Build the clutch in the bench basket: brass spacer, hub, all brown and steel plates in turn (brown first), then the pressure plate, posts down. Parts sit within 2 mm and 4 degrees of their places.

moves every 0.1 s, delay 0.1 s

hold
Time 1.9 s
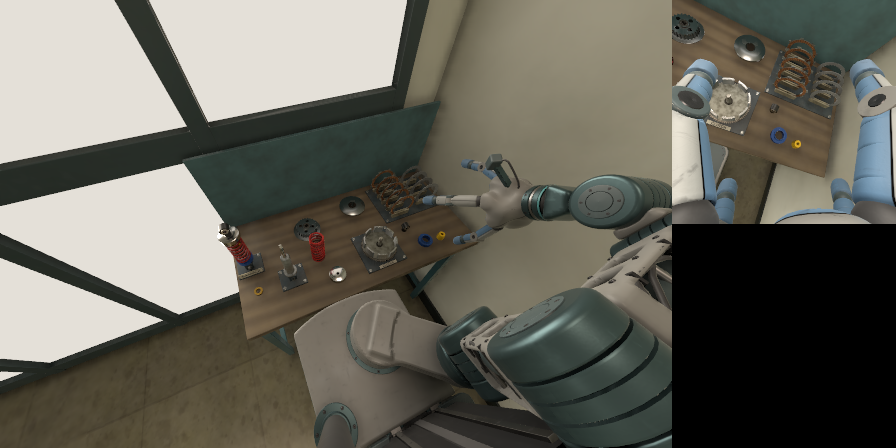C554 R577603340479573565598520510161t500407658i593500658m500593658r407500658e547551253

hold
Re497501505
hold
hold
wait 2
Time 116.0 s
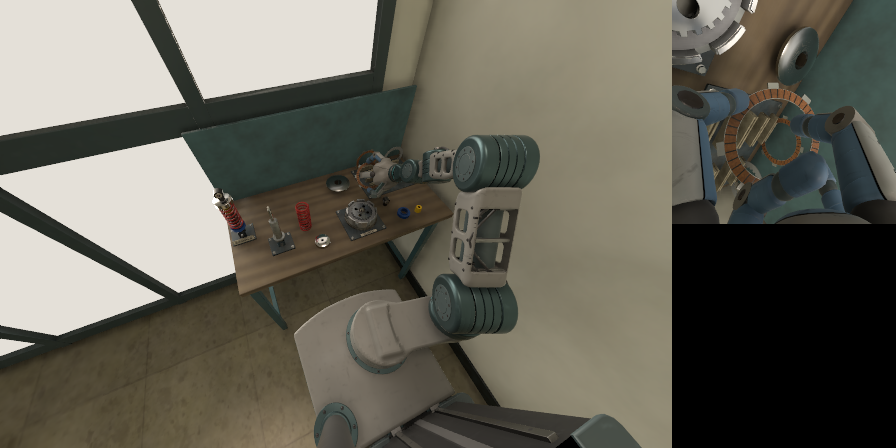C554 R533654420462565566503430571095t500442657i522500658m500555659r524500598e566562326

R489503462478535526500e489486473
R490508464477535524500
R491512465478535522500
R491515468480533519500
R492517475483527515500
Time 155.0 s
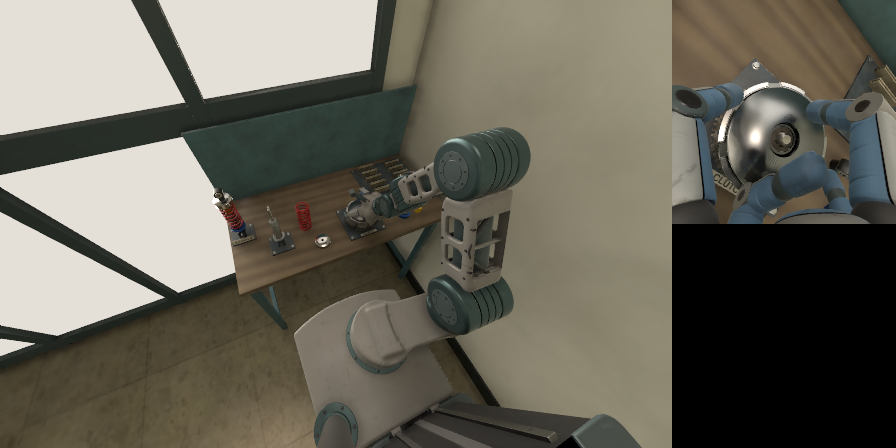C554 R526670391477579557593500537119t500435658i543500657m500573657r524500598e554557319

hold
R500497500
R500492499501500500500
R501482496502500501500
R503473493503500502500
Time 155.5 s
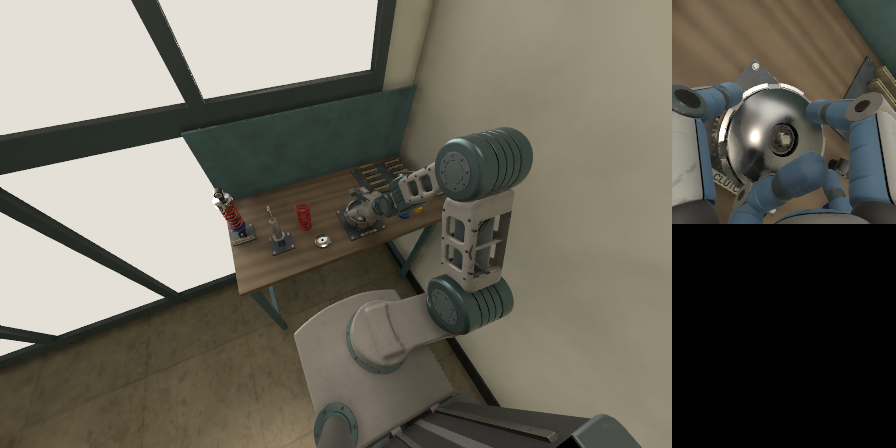C554 R526669391477579558593500537120t500434658i543500657m500573657r524500598e554556318

R506463488505499502500e516488457
R508457483507499503500e518489446
R508456481508499503500e517490445
R507462483507499503500e513492453
R505473489504499502500e508496466
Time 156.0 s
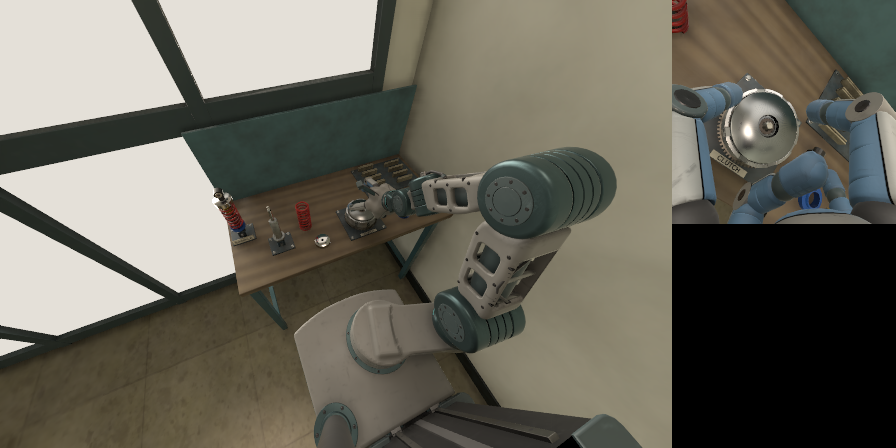C554 R529649384473571565592500538120t500434658i543500657m500573657r524500598e562550296

R504482493503499502500e504498478
R502492497
hold
hold
hold
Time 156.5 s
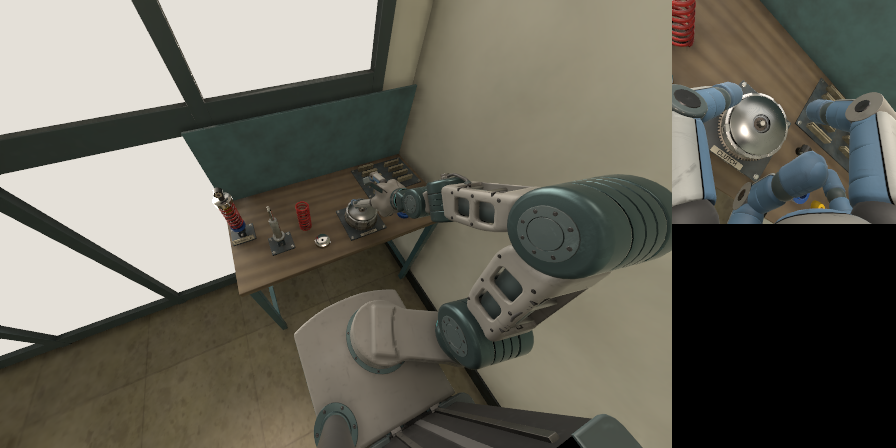C554 R531640381471567568592500539120t500434658i543500657m500573657r524500598e564548285

hold
hold
hold
hold
hold
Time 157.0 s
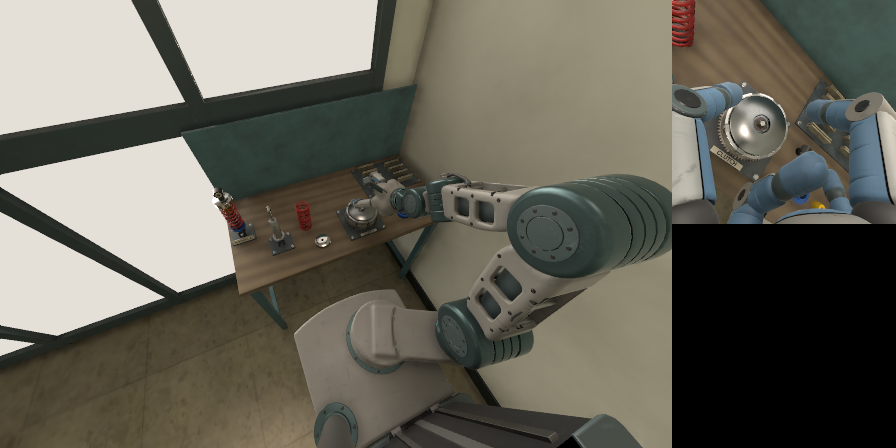C554 R530641381471567568592500539120t500434658i543500657m500573657r524500598e564548285

hold
hold
hold
hold
hold
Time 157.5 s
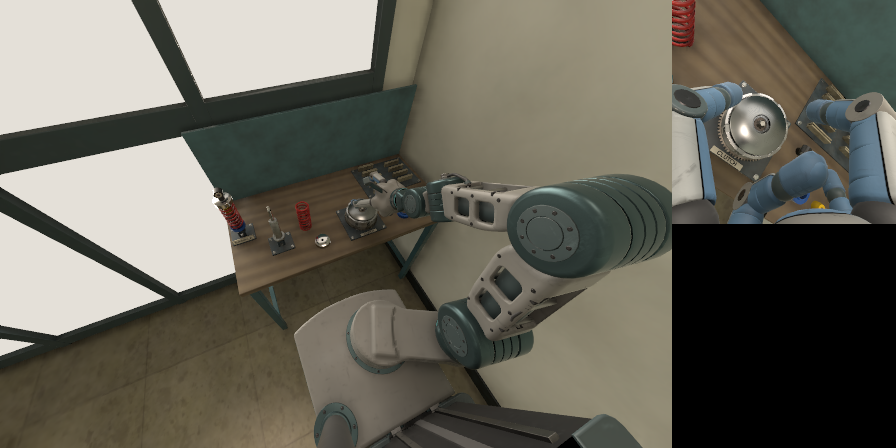C554 R530641381471567568592500539120t500434658i543500657m500573657r524500598e564548285

hold
hold
hold
hold
hold
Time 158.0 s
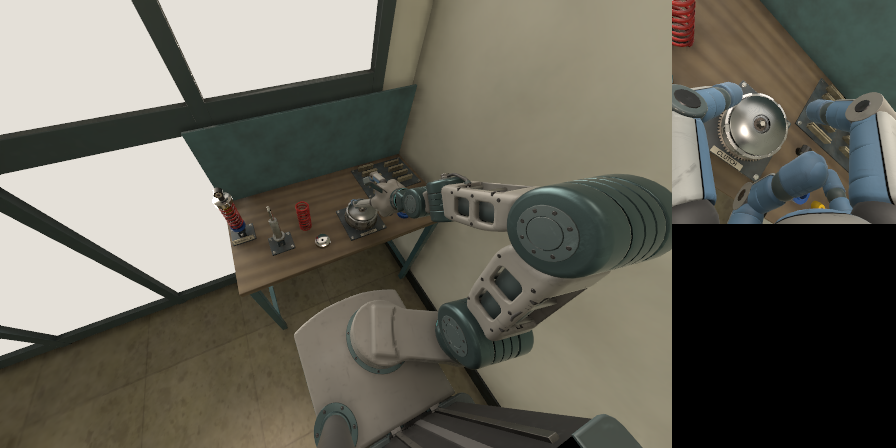C554 R530641381471567568592500539120t500434658i543500657m500573657r524500598e564548285

done
